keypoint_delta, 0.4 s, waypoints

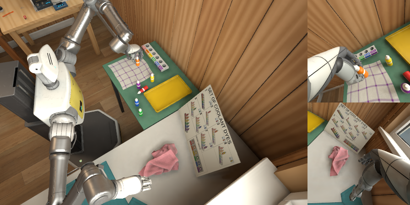R -88 921 89, 0 100 0, 98 0 22, 104, tips 9 -10 133, 25 112 135, 7 113 135, -11 113 131. L -111 1008 858, 0 100 0, -72 0 -69, 18, tips 16 -33 134, 26 -68 136, 6 -66 135, -11 -47 60. Base. Camera 1154, 0 88 47, 100 0 0

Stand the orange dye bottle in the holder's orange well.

R500500500500500500500500500 L554500633509501515493501489t501489497i499507499m500505498r500500500 B500500500
